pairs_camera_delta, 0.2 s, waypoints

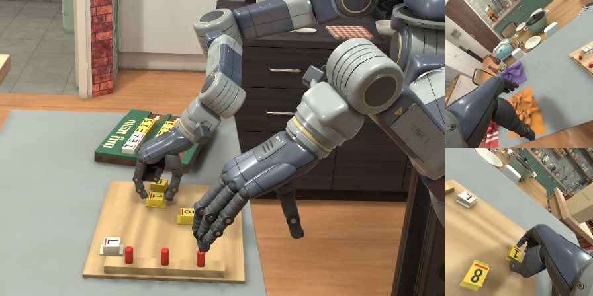R -128 88 1442, -7 91 41, -100 -8 1, 20, tips 15 23 124, 15 72 125, 6 43 74, -10 41 66, -22 40 59. L 34 102 910, -5 91 42, 99 -1 15, 96, tips 15 12 123, 21 -106 124, 4 -106 125, -13 -107 122, -28 -104 102. Base. Camera 716, 5 -91 -41

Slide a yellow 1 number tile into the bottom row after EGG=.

R: position x=+0 y=+3 z=+1 rotation rx=-0.2 ry=-0.5 rz=+0.0 grip=-9 thumb thumb_x=+0 thumb_y=+6 thumb_z=+0 index index_x=+0 index_y=-7 index_z=+0 middle middle_x=+0 middle_y=+0 middle_z=+0 ring ring_x=+0 ring_y=+0 ring_z=-1 little little_x=+0 little_y=+0 little_z=+0 | L: position x=+0 y=-1 z=+0 rotation rx=-0.1 ry=+0.0 rz=+0.0 | base forward=+0 left=+0 turn_left=+0.0
